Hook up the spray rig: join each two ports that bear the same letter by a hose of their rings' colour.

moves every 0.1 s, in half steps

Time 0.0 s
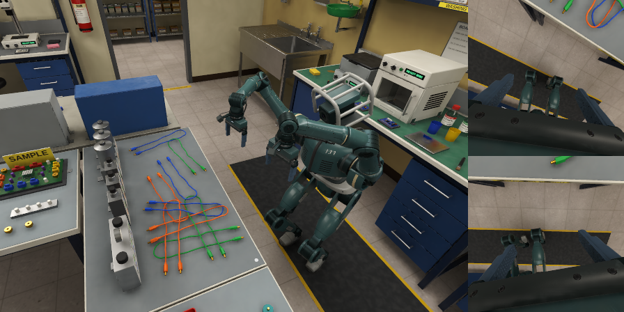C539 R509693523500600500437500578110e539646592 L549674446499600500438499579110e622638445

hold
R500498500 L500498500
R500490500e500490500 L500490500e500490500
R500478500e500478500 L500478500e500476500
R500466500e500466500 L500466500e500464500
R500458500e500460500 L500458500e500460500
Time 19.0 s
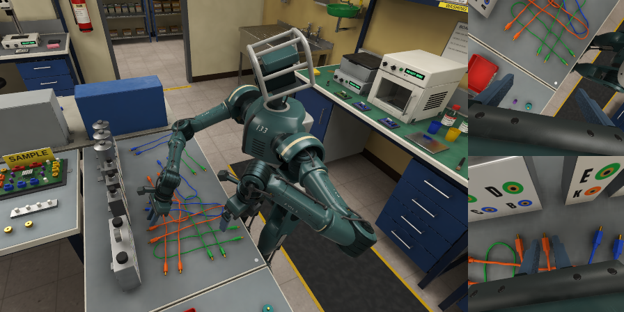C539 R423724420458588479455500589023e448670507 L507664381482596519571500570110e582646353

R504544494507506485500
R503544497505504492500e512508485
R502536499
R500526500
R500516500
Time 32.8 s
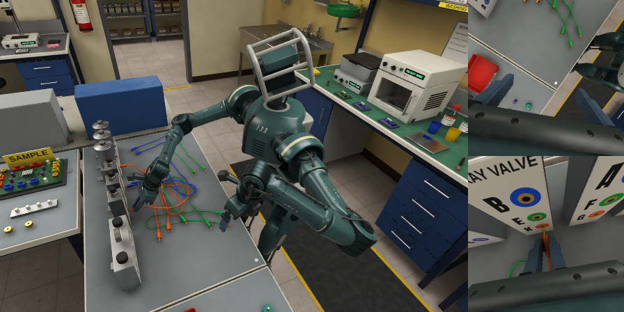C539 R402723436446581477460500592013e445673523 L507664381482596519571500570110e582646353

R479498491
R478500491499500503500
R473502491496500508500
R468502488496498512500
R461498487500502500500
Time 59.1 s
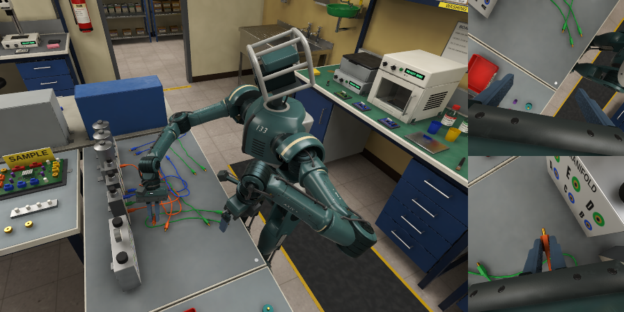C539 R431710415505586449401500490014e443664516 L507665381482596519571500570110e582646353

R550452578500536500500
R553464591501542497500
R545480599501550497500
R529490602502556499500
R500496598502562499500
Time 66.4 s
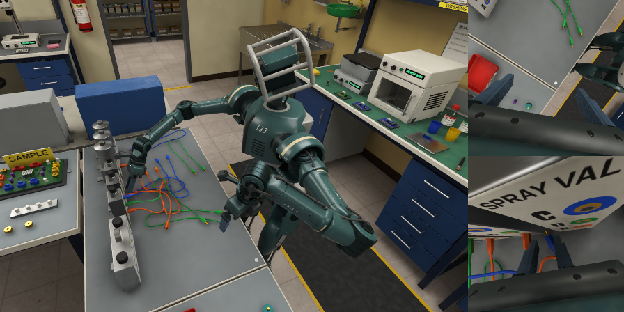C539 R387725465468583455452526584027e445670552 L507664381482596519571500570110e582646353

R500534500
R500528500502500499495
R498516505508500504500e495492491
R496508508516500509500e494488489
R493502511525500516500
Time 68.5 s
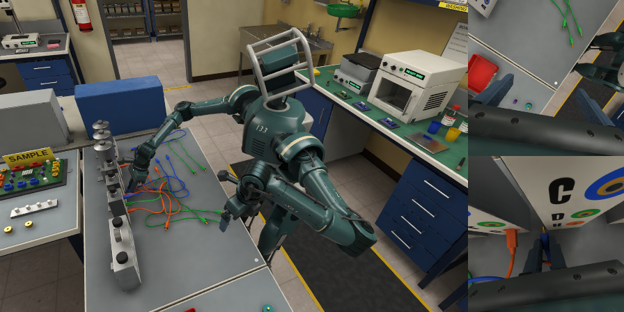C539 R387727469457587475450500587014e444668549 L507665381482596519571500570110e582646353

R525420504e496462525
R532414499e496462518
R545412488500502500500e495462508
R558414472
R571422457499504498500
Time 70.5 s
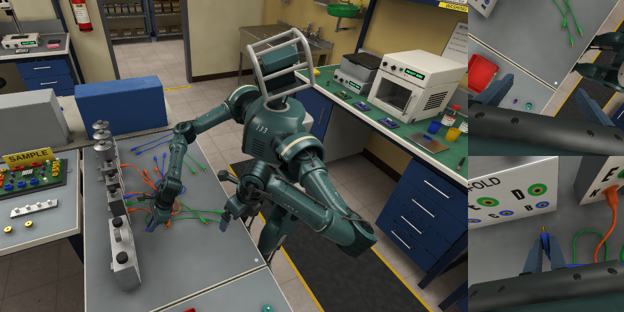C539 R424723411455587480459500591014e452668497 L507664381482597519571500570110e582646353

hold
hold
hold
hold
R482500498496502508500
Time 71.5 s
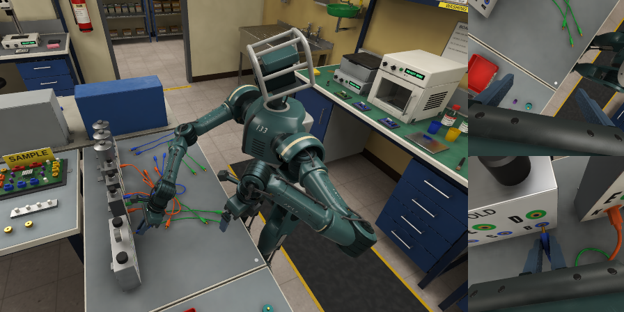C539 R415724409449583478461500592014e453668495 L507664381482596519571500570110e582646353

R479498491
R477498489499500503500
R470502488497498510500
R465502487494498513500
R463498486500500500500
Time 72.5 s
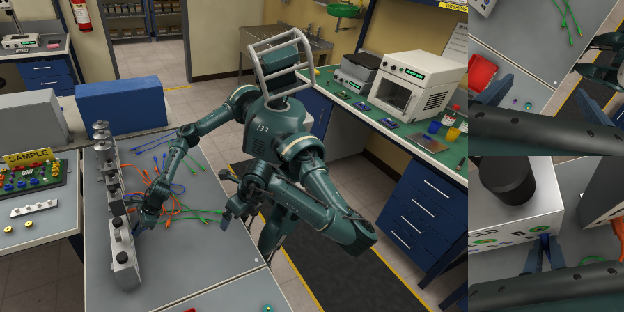C539 R411724407450584479461500592014e456667490 L508664381482596519571500570110e582646353

R501498502
R501498502499500503500
R500498500
hold
R500498500501502502513
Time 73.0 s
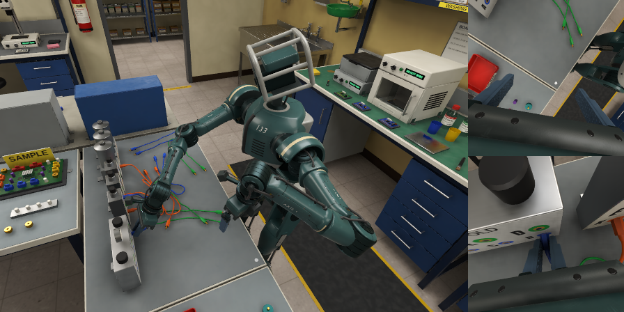C539 R411724407449583478461500592014e454667492 L507664381482596519571500570110e582646353

R500500500
R500500500500500500500
hold
R498500501
R505490502
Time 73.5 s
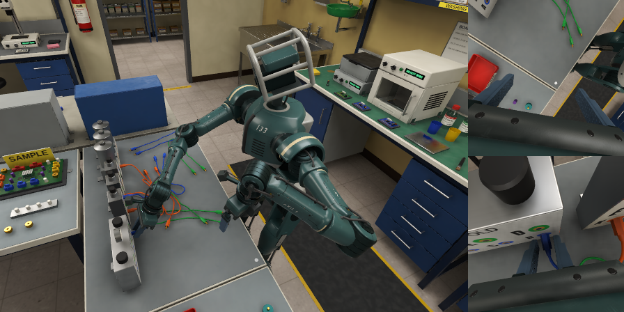C539 R411724407449583478461500592027e455667492 L507664381482596519571500570110e582646353

R510474505
R518450515500504500500
R520434527500508500500
R514418544499514498500e470460539
R504414563501522497500e469454543
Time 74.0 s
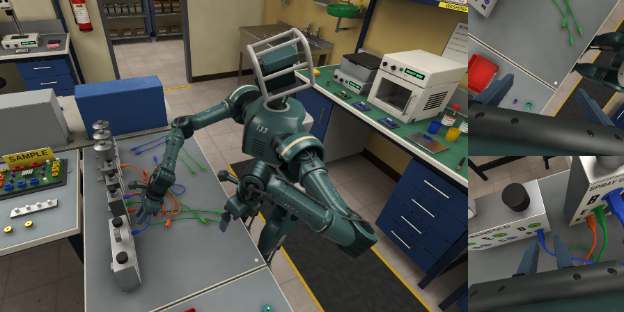C539 R415708415448583481468501595027e449661498 L507664381482596519571500570110e582646353

R494418583501532497500e470458552
R489432598501540497500e473466559
R483452615501546497500
R480470625501550497500
R476486630501554497500
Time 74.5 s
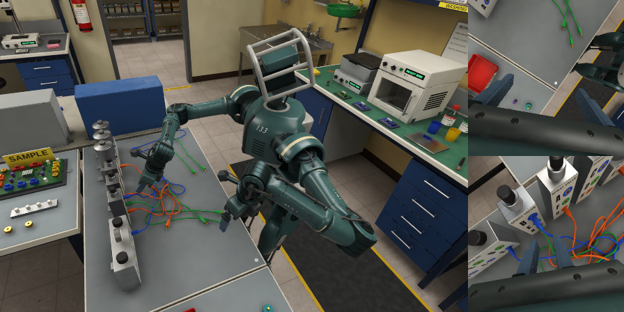C539 R412694442446584502505501600027e442654514 L507664381482596519571500570110e582646353

R476496632501554497500e486500571
R474502633501554497500e490502576
R473504634501556497500e492486577
R469510631500556496500e495472574
R468514627499554498500e500474575
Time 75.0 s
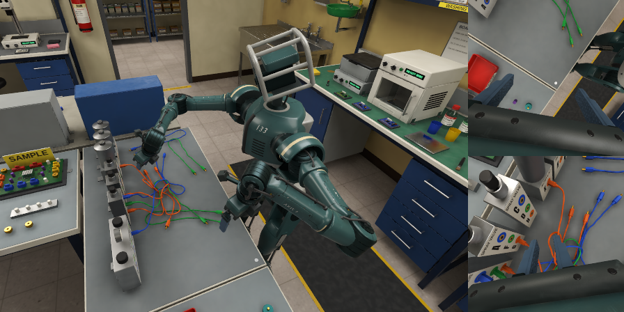C539 R404695476455586526551500586027e440652534 L507665381482596519571500570110e582646353

R467528619499550498500e504496569
R469544607499546498500
R472560591499542498500
R477570577499534498500
R482562556500524500500
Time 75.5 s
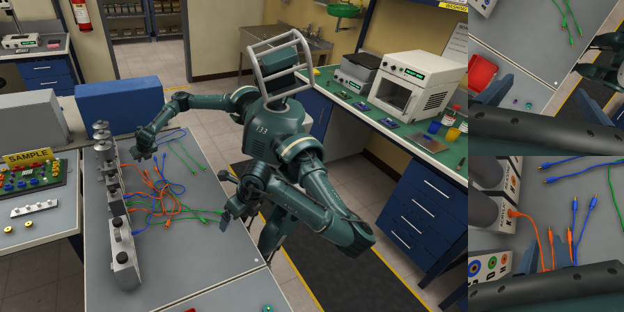C539 R397709501469587540579500561027e441656548 L507664381482596519571500570110e581647353

R489542534500516500500
R495520515
hold
R500500500
hold
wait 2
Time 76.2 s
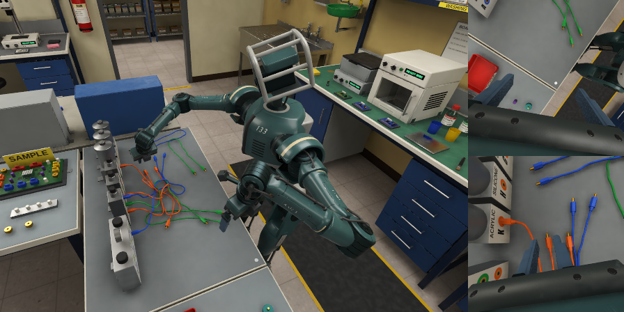C539 R396713504471587541582500557027e442658550 L507664381482596519571500570110e581647353

R500518500500500500496
R499538498
R499558498e503522490
R497566499500502500500e504524488
R498566501e505526490
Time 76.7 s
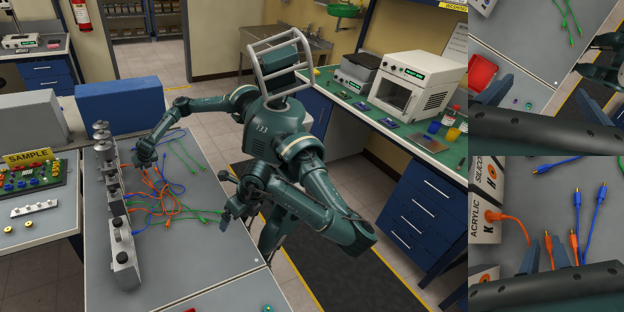C539 R396725504472586542583500556023e442662548 L507664381482596519571500570110e582646353

R500560500e502522489
R500544500
R500528500
R500514500
hold
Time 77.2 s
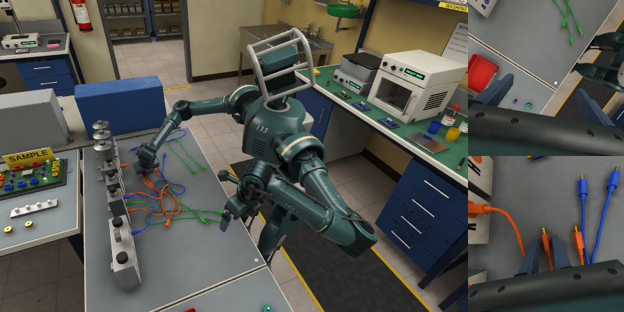C539 R396733504472586542583500556023e443666546 L507664381482596519571500570110e582646353

R500506500
R500506500499500498477
hold
hold
hold
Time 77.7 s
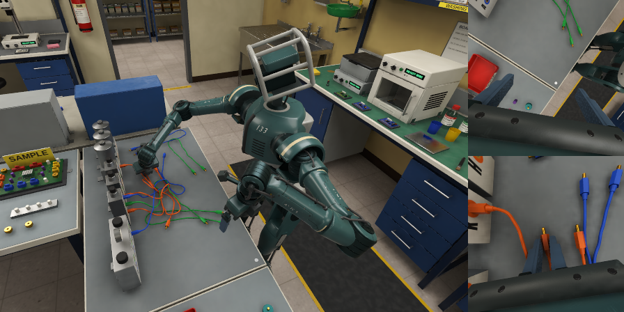C539 R395733503471587541583501556014e443666546 L507665381482596519571500570110e582646353

hold
hold
R502490499500500500500
R500472500
R497444499
R499428498
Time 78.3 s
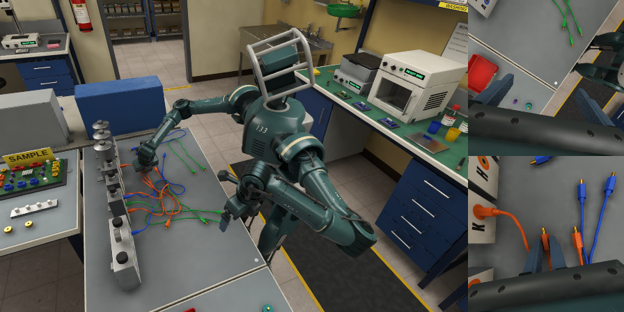C539 R395727503471587541583501556014e443664547 L507664381482596519571500570110e582646353

R499418496500494500500
R498420494500486500500
R497428486500472500500e497460516
R496438478502456499500
R495452470501442497500
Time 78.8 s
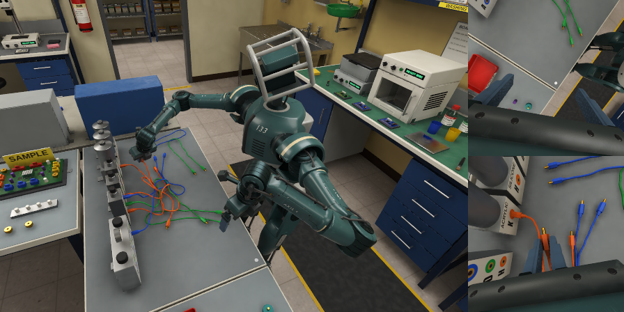C539 R395708500463586535570501572014e442655551 L507665381482596519571500570110e582647353

R496466465499436498500
R496484465499432498500
R498498465500432500500
R500514464500432500500e508496529
R500526464499432498500 Le500498500
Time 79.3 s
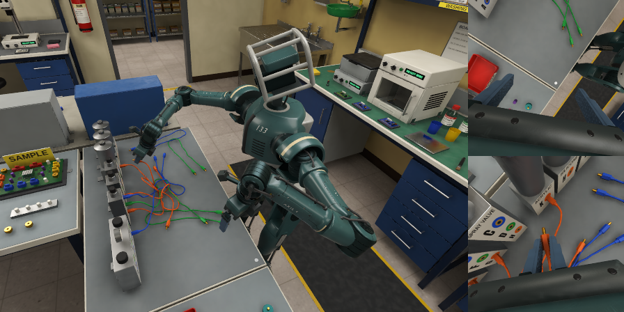C539 R394704491450586508517500599014e444653558 L507665381482596519571500570110e581647353

R500536464499432498500
R502542465499434498500
R502552470500444500500
R495552474500458500500
R489554483500474500500
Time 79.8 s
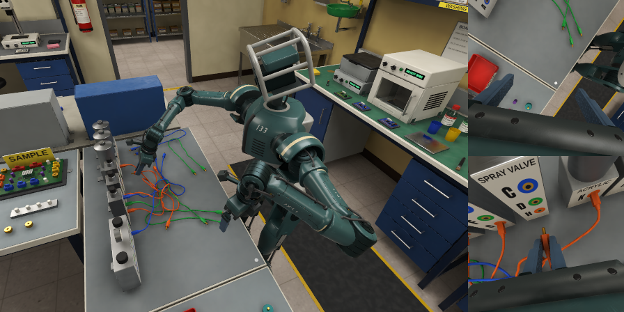C539 R393716483453587482465500594014e445656562 L507665381482596519571500570110e582646353

R487550488500488500500
R489538493
R492526496
R497512497
hold
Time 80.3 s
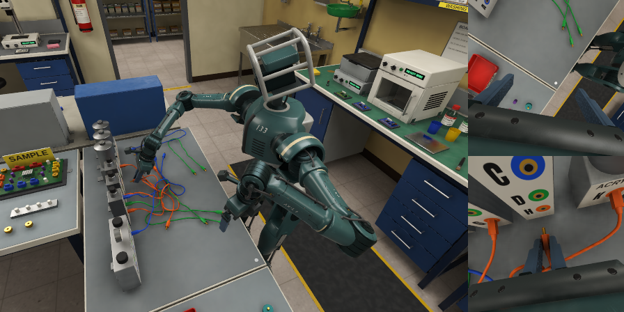C539 R391725481454587480460500592014e445660559 L507664381482596519571500570110e582646353

R500500500
hold
R496500501
R481496501499500503500
R468492499
R467492497499500503500
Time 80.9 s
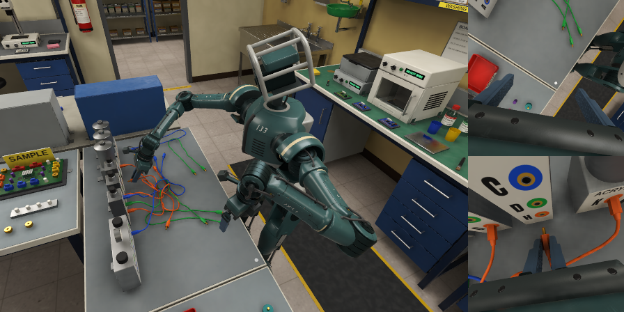C539 R388724481453586480460500592014e445660558 L507664381482596519571500570110e582646353

R474496493
R479500491
R482500492
R480500492
R478500491499500503500
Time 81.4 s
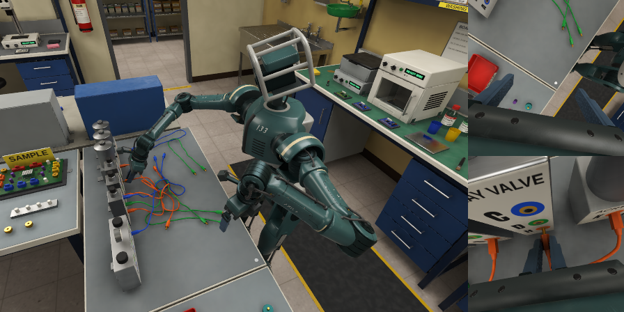C539 R383723479453586480460500592014e444661554 L508664381482596519571500570110e582646353

R468502488495498510500
R465504487494498513500
R464500488500500500500
R458496485507506485500
R460498485501504497500
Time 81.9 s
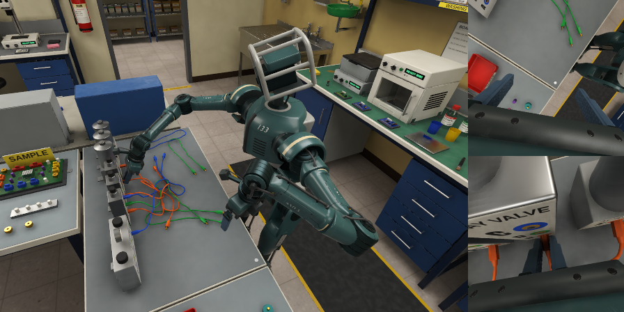C539 R380723478458589482460500592014e442661549 L508664382481596519571500570110e582646353

R466500489492500518500e502500506
R483500495491498521500e503496520
R498500501495498510500
R501498502
hold
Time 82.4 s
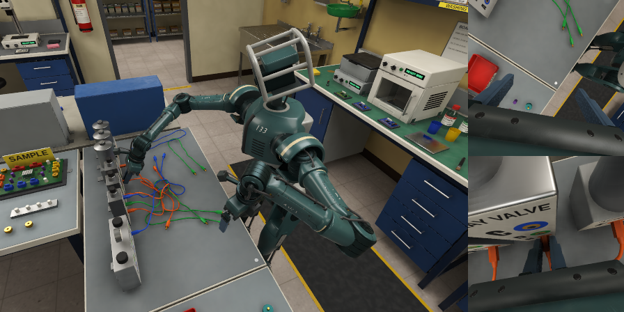C539 R380724478453586480460500591014e443660552 L507665381482596519571500570110e582646353

R500498500
hold
R500498500500500500513
hold
R500500500
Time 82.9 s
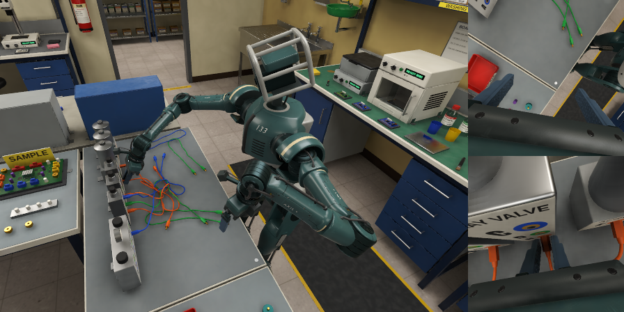C539 R380723478453586479460500591024e443660552 L507664381482596519571500570110e582646353

hold
R500500500
R505488502
R513472506
R522450513500506500500
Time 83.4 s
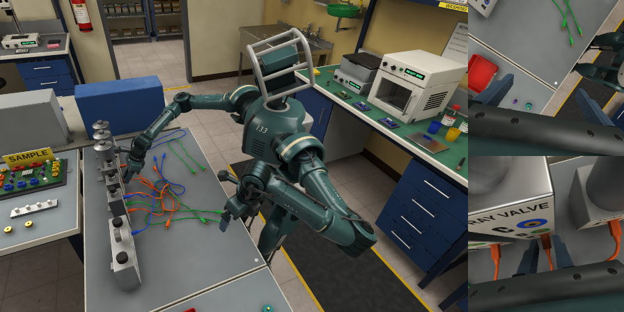C539 R381721479453586479459500591027e443659554 L507664381482596519571500570110e582646353

R529434521500516500500
R531420533500532500500
R534418545500548500500
R532428552500562500500e503468514
R533444556499570498500e499468503
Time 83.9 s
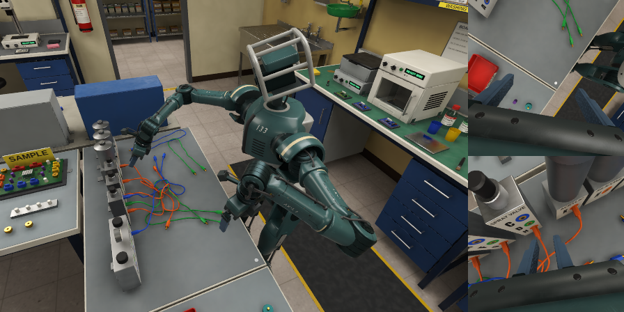C539 R389702488449586495491500600027e444651560 L507664381482596519571500570110e582646353

R534470558501574497500
R537494559501574497500
R539522558500574500500
R540548558500574500500
R540574556502570499500
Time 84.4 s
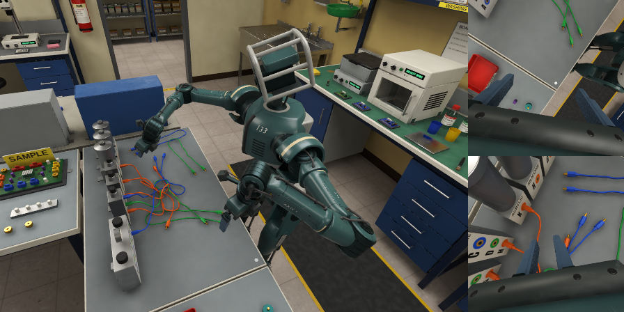C539 R399703503458586527554501584027e444652560 L507664381482596519571500570110e581647353

R537584548502564499500
R529572538500550500500e503530497
R520548525500534500500e502514499
R510522511500516500500e500504500
Re500504500
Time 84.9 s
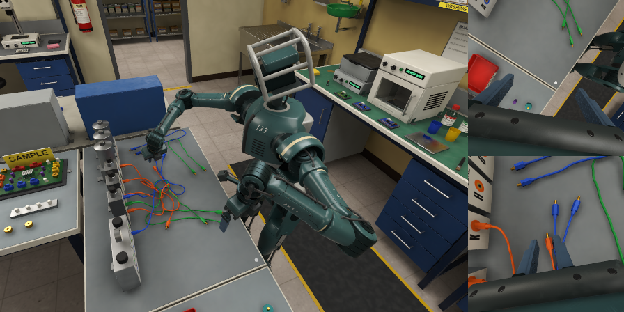C539 R405718512472586542582500557027e445658559 L507665381482597519571500570110e582647353

hold
R500500500
hold
hold
R492514512498500501473
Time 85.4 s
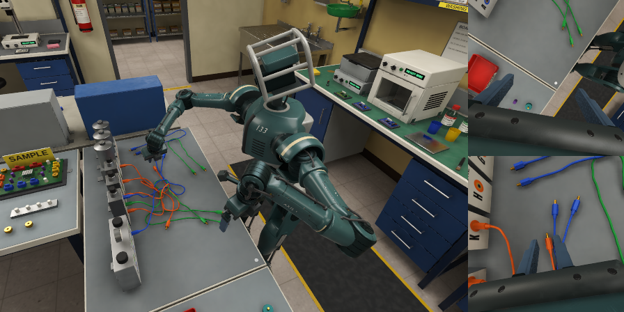C539 R405718512471586541582500557026e445658559 L507665381482596519571500570110e582647353

R482526526
R475538537500502500500
R475544537
R484548525
R493542511
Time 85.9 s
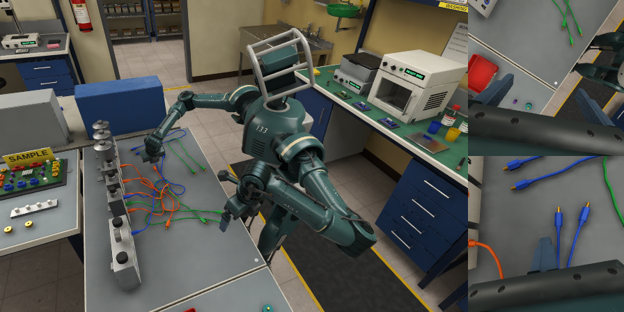C539 R400729519472587541583500556000e446662562 L507664381482596519571500570110e582647353

R500532500
R499522498500500500521
R500512500
hold
hold
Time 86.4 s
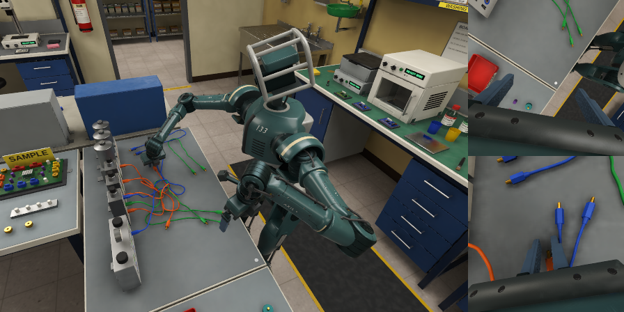C539 R400733519472587541583500556021e447664561 L507664381482596519571500570110e582647353

hold
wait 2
R502500495
R507500489
R514500480
R518500474
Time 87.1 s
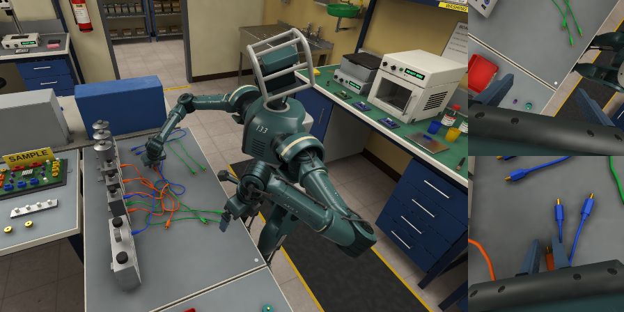C539 R401733517472587541583500556021e446664560 L507664381482596519571500570110e582647353

R521500469e493498481
R521500469
R516502475
R511506483
hold
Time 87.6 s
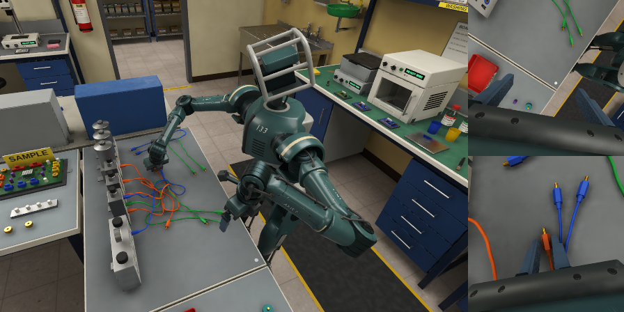C539 R406733511472586542583500556021e445665556 L507664381482596519571500570110e582646353

hold
hold
R503504497499500498479
hold
hold
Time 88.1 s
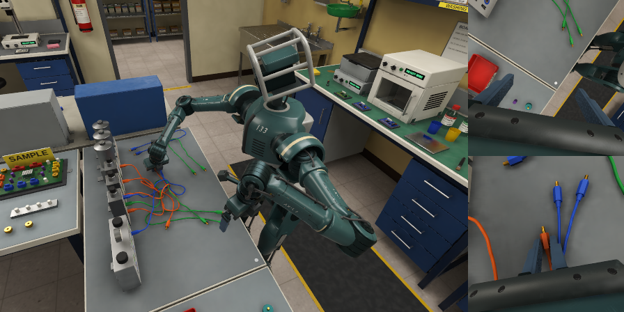C539 R406733510472586542583500556015e445665556 L507665381482596519571500570110e582646353

hold
hold
hold
R500490500
R498474501
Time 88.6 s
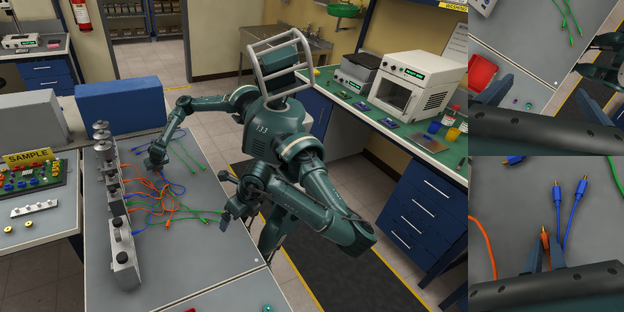C539 R406732510472587541583500556014e445665556 L507665381482596519571500570110e582646353

R494448502498498501500
R493430505500494500500
R485414512500482500500
R473408519500468500500e510452543
R460412530500452500500e520452559
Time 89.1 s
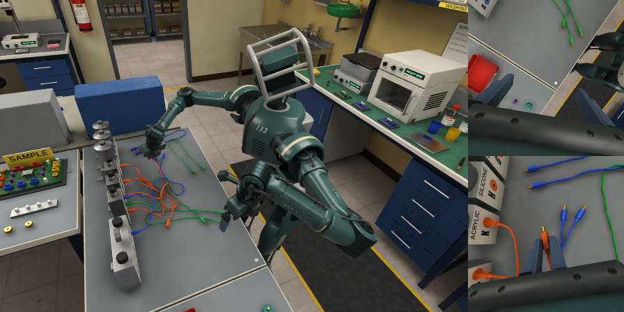C539 R402711513465587535572501569014e446656562 L507664381482596519571500570110e582646353

R453424534500442500500e525456563
R448448538500436500500 Le500502500
R448472538500434500500
R449496540500432500500
R451520539500432500500
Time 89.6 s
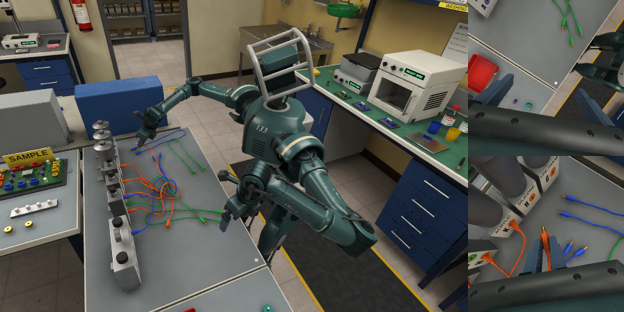C539 R389703523451587510522501598014e454649579 L507664381482596519571500570110e582646353

R452540537500432500500
R454558536500432500500
R455570534500436500500
R455574529500444500500
R457564516500458500500
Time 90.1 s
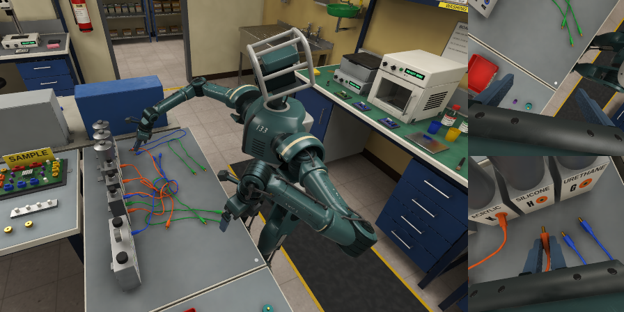C539 R376719532453587483467501595014e460653586 L507664381482596519571500570110e582646353

R460548502501474502500
R470530494501488502500
R481516494
R490506495500498500500
hold
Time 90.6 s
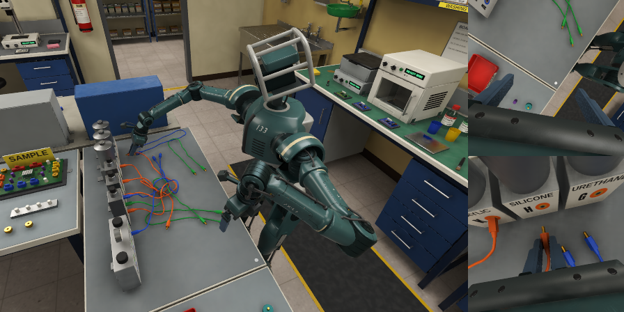C539 R370725531454586479459501591014e456657581 L507664381482596519571500570110e582646353

hold
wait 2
R483496500499502503500
R465492498500502504500
R464494494500502504500
R474498493
